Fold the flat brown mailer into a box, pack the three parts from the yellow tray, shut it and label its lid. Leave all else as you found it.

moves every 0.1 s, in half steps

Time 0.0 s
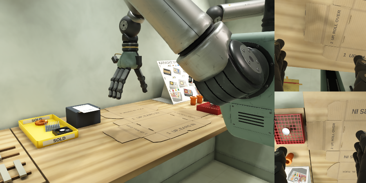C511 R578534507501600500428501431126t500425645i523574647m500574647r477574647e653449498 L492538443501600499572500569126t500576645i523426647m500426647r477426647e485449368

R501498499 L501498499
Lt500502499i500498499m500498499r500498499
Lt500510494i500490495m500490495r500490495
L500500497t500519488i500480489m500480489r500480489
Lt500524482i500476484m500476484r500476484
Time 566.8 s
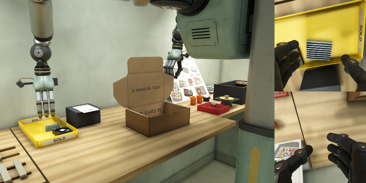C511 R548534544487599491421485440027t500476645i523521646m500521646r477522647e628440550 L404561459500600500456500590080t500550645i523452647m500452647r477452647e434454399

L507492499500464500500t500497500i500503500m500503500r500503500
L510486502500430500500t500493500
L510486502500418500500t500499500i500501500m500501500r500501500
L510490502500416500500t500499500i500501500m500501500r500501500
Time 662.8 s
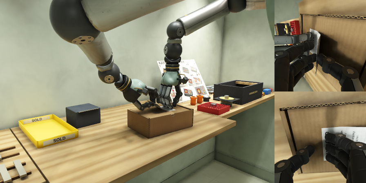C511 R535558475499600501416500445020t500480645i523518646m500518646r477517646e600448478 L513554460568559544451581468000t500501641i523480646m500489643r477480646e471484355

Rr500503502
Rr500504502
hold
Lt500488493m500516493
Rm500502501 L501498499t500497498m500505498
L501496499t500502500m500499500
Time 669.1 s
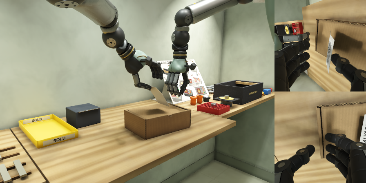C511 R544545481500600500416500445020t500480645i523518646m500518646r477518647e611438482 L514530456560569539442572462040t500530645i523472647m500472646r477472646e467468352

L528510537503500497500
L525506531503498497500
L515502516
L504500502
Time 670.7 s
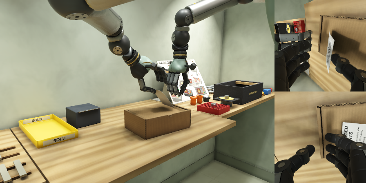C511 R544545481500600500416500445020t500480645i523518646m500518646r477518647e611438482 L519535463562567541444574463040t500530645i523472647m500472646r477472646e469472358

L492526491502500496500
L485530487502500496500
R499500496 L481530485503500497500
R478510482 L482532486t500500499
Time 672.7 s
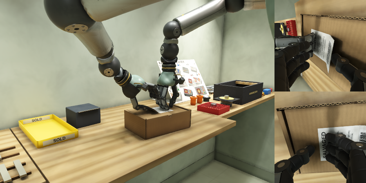C511 R531558472499600501416500445020t500480645i523518646m500518646r477517646e596448476 L512551458564564542446577465041t500530646i523472647m500472646r477472646e469479354

Rr500504502 L484496488t500499499
Rm500501501 L478494485
L475494485
Rm500501501 L474494483
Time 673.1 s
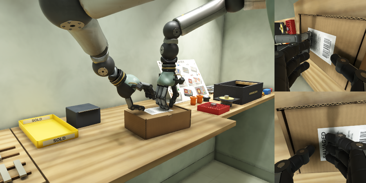C511 R531558472499600501416500445020t500480645i523518646m500518646r477517646e596448476 L507551455564564542446576464040t500529645i523472647m500472646r477472646e469478352

Rr500505502 L484494488t500501500
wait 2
Rr500506503
Rt500499501
hold
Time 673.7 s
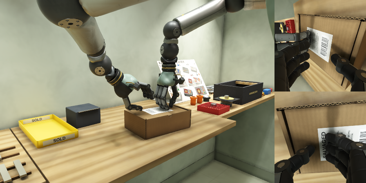C511 R531558472499600501416500445020t500480645i523518646m500518646r477517646e596448476 L505550453564564542446576464040t500530645i523472647m500472646r477472646e468477350

R506502500m500501501r500507503 L489490491
R506488500 L468476477
R495478494m500501501 L452464465
R478476482t500501500m500499500r500501500 L451460455
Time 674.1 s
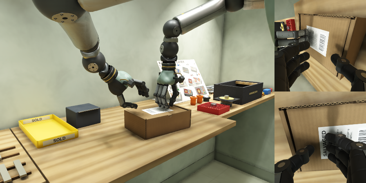C511 R530556472500600500416500445022t500480646i523518646m500519647r477522649e596447476 L498546449564565542446576464040t500530645i523472647m500472646r477472646e467474346

R470486473r500497498 L456458446498500504500
R467500473m500499499r500496498 L464464430492500512500
R474512480 L471466421488502516500e494458452
R490518492 L475468417486502518500e495456450
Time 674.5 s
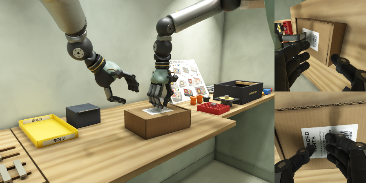C511 R524555467500600500416500445020t500480645i523518646m500518647r477520647e590449471 L490539437560569540442572462040t500530645i523472647m500472646r477472646e465467334

R501518499r500499500 L477468415486500521500
R504512502r500499500 L478470414486500521500
R506500500t500500499 L477470413486500518500
R503488500r500499500 L477472413486500518500
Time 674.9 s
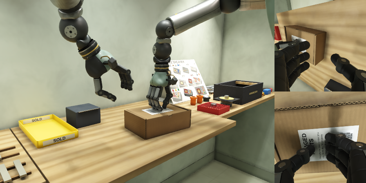C511 R523558467500600500416500445019t500481645i523518646m500518647r477519647e589450471 L483532416547582532432557455040t500530645i523472647m500472646r477472646e466460320

R493478495 L483478434489500515500
R477476483 L493486469494502508500
R467488473e462500464
R464504473e458508460
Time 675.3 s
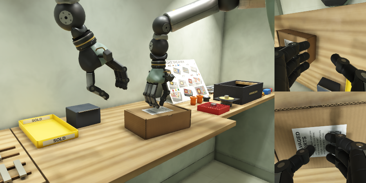C511 R519554464500600500416500445020t500480645i523518646m500518647r477518647e586449467 L480529407542587528427550453040t500530645i523472647m500472646r477472646e467458315

R474512480 L503500500
R489518488
R500518497
R504512502
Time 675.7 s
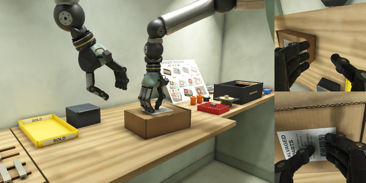C511 R514557461500600500416500445020t500480645i523518646m500518647r477518647e582451463 L480530407542587528427550453040t500530645i523472647m500472646r477472646e467458315

R504508502
hold
hold
Rt500500501r500501501
hold
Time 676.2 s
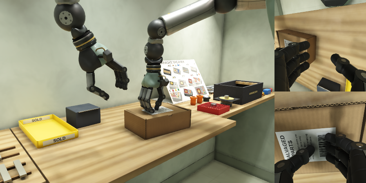C511 R514558461499600501416500445019t500481645i523518646m500518646r477518646e582452463 L480530407542587528427550453040t500530645i523472647m500472646r477472646e467458315

hold
Rr500502501 L501498501
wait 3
R507478502t500495500i500504500m500504500r500506501
R510450502t500490500i500507500m500507500r500510501
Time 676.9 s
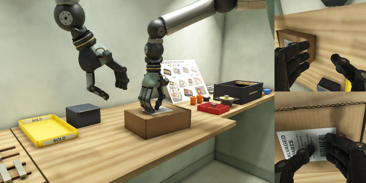C511 R515557461500600501416500445020t500480645i523518646m500518646r477519647e582451463 L480530407542587528427550453040t500530645i523472647m500472646r477472646e467458315

R531434507496500504500t500489500i500510500m500510500r500510500
R559436511494500508500t500493500r500506500
R592448524489500515500e615462582
R618462531488500519500e648474587
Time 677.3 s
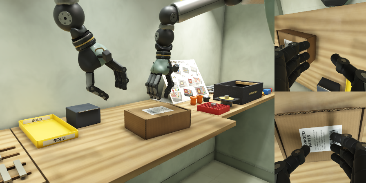C511 R525544464493600496417493445039t500471645i523528646m500528646r477528647e598441476 L480530407542586528427550453040t500530645i523472647m500472646r477472646e467458315

R627470533486500521500e670488580 L504498502
R626472531483498520500e678500562
R625472530483498520500e679504539
R626472531485500519500e683510520
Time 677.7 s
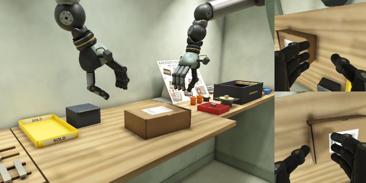C511 R552537471478596486420474447040t500471645i523528646m500528646r477528647e637440489 L480529408542587528427550453040t500530645i523472647m500472646r477472646e467458315

R627472530485500519500e687520500
R629472531485500522500e685526477
R627472533485500522500
R616472529486500518500
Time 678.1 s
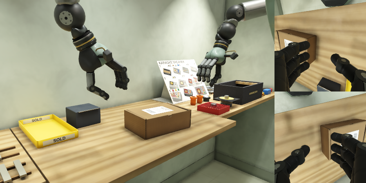C511 R575532476464591477425458450040t500471645i523528646m500528646r477528647e677445485 L480529408542587528427550453040t500530645i523472647m500472646r477472646e467458315

R576484518491500511500
hold
hold
hold
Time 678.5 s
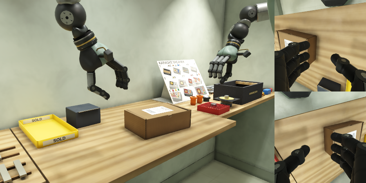C511 R588529479458586473428450452040t500471645i523528646m500528646r477528647e689448480 L481529408542587528427550453040t500530645i523472647m500472646r477472646e467458315

hold
hold
R506498497
R504498499
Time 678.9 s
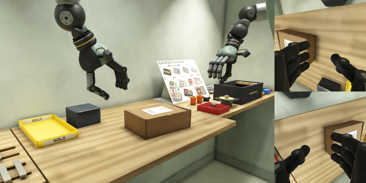C511 R588529479458587473428450452040t500471645i523528646m500528646r477528647e689448480 L480529408542587527427550453040t500530645i523472647m500472646r477472646e467458315

hold
hold
R501498499
hold
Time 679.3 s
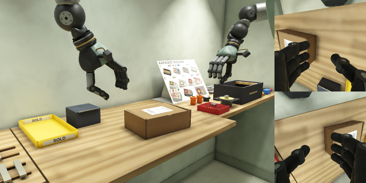C511 R588529480458587473428450452040t500471645i523528646m500528646r477528647e689448480 L480530408542587527427550453040t500530645i523472647m500472646r477472646e467458315

hold
hold
hold
hold
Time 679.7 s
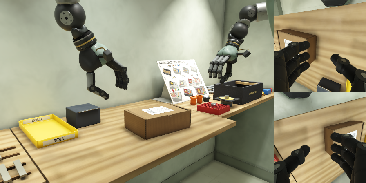C511 R588529480458587473428450452040t500471645i523528646m500528646r477528647e689448480 L480529408542587527427550453040t500530645i523472647m500472646r477472646e467458315

hold
hold
hold
hold
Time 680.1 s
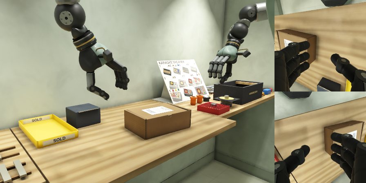C511 R588529480458587473428450452040t500471645i523528646m500528646r477528647e689448480 L480530408542587527427550453040t500530645i523472647m500472646r477472646e467458315

done
